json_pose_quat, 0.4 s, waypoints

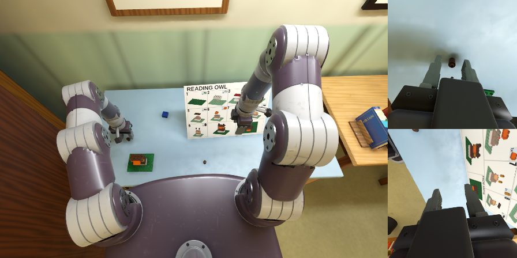R 388 -241 214, 0 0 -100, 100 -9 0, 49. L 484 304 34, 0 0 -100, -10 -100 0, 43. Base. Camera 8 -6 927, 48 -5 -88, -10 -99 0
{"right": {"position": [0.388, -0.241, 0.214], "rotation": [0.001, -0.738, -0.675, -0.002], "gripper": 0.049}, "left": {"position": [0.484, 0.304, 0.034], "rotation": [0.000, -0.999, 0.048, 0.000], "gripper": 0.043}, "base": [0.000, 0.000, 0.000]}

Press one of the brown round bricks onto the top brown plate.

{"left": {"position": [0.484, 0.304, 0.020], "rotation": [0.001, -0.999, 0.048, -0.002], "gripper": 0.038}}
